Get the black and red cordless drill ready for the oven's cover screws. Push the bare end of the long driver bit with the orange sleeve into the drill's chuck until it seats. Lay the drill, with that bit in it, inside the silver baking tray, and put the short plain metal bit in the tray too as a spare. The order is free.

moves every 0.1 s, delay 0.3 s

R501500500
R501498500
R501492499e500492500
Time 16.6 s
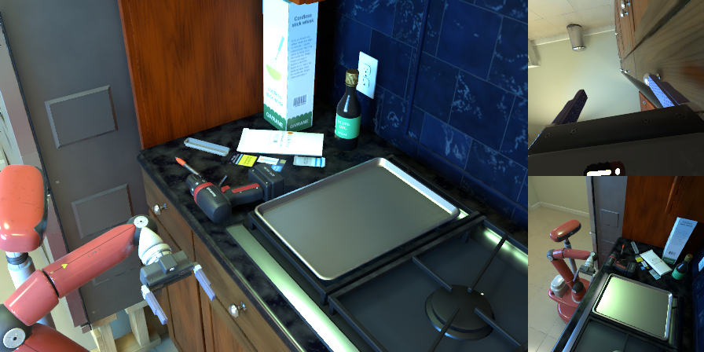C536 R454733454556528422580505559110e361729439

R501484499e500483500
R501478500e500479500
R501475500e501479501
R501476500e500479500
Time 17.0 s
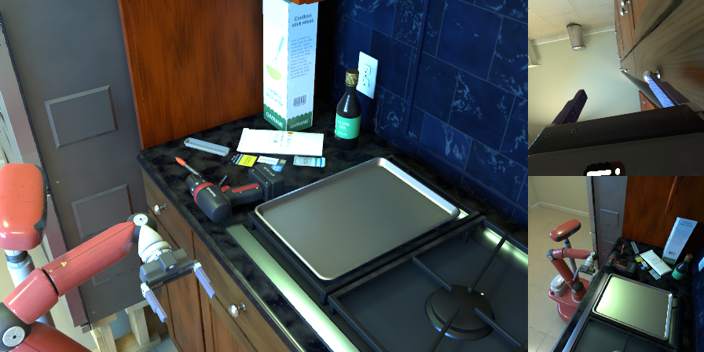C536 R454730454556528422580505559110e361728439

R501479499e500479500
R501480499e500479500
R501480500e500479500
R501480500e500479500
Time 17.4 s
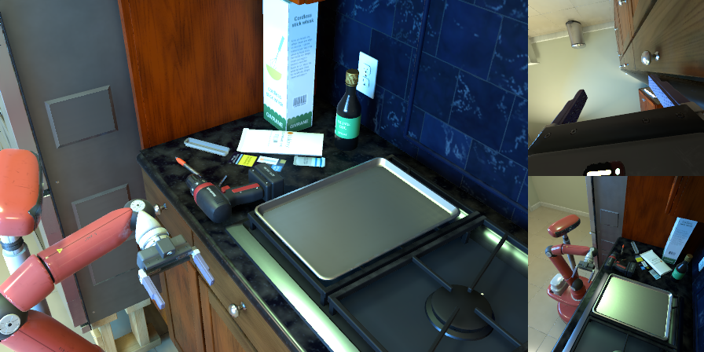C536 R454719454556528422580505559110e361718439

R501480500e500479500
R501483499e499480500
R501490499e499485500
hold
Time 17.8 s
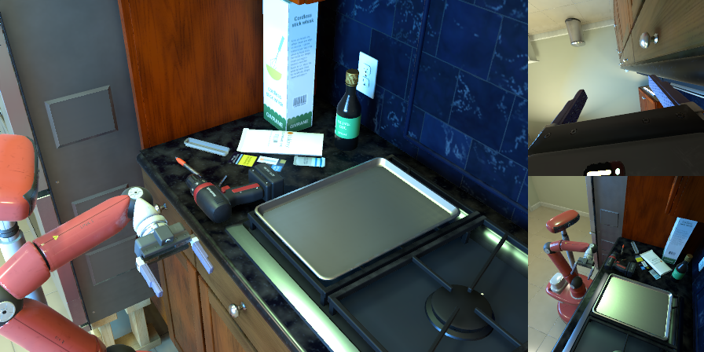C536 R454710454556528422580505559110e361709439

hold
hold
hold
hold
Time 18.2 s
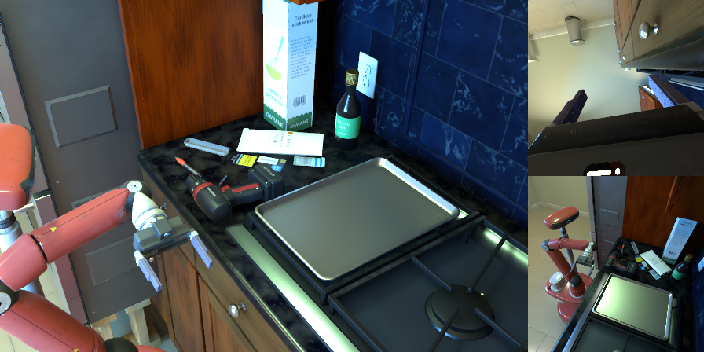C536 R454707453556528422580505559110e361703439

R502492506505499499500
R502483514512499498500
R502481525519499498500
R503482534524500497491
R504484538527501497500
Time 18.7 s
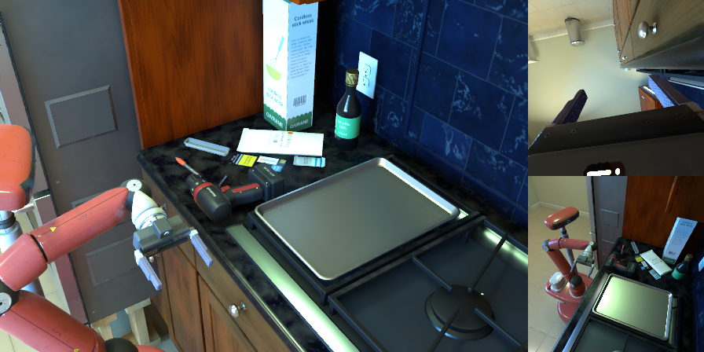C536 R454705455557530423580502560110e361703439

R504486538529501498485
R503489537529502499500
R503491536528504500490
R504492536528505502500
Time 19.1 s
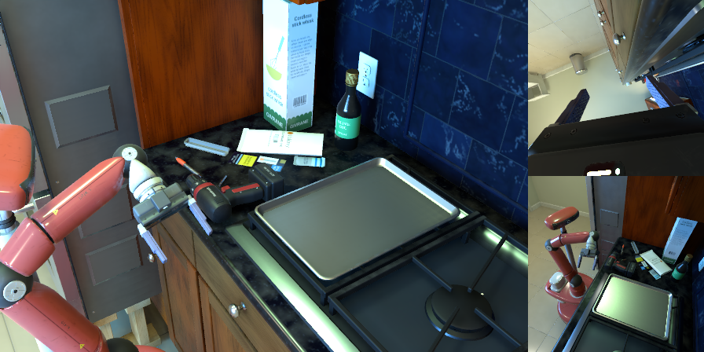C536 R455697468558552437580478556101e368698444

R503492535528506503491
R503493535528506504500
R503493535527507505493
R503494536527508506500
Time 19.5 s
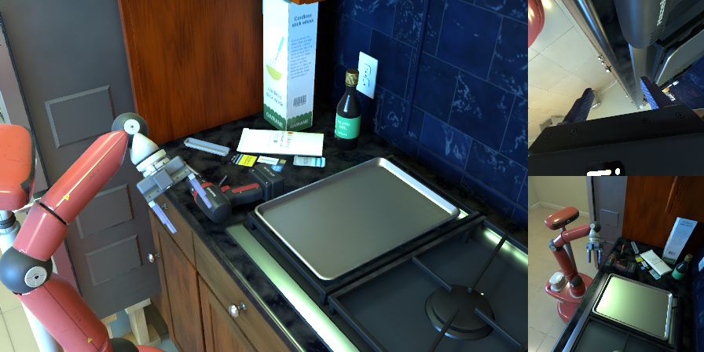C536 R456693485556574462582457538083e377694449

R503494537527508508494
R504494537526508510500
R505495538525509511500
R506496540525509512500
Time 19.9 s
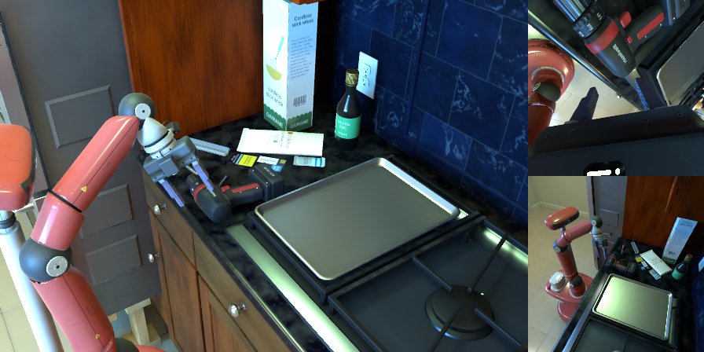C536 R457690501547588490588453509067e386692453

R507498541524509513500
R511502541522508514500
R515507538520507514500
R515510526515506511500
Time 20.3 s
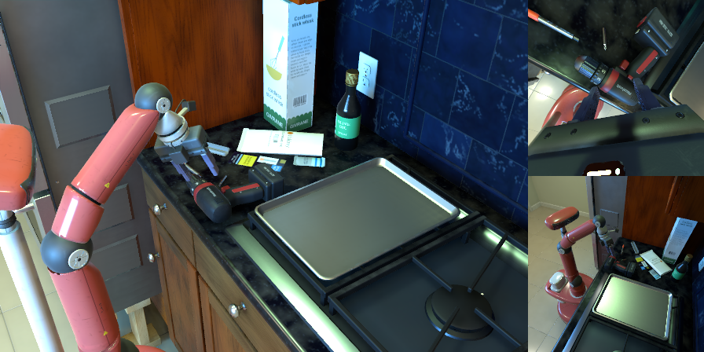C536 R459687518533592520594470481061e396690457

R512511512509504507500
R506507503
R502502499502500500500
hold
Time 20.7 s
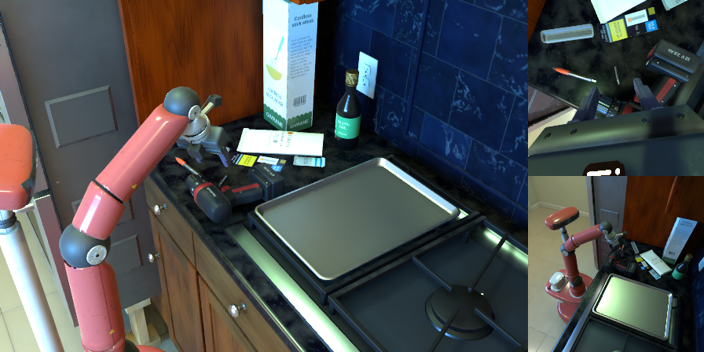C536 R464690534519588543594496465061e404690460

R500500498500500500500
hold
hold
R500499499
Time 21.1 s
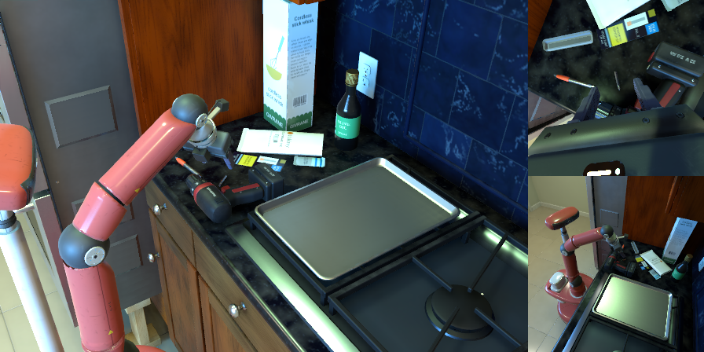C536 R466692535518587546593500464061e403690460

hold
R500501500500500500488
R502507503501500500500
R503514506502499499462
R504521509503499499500
R505526511504499499500
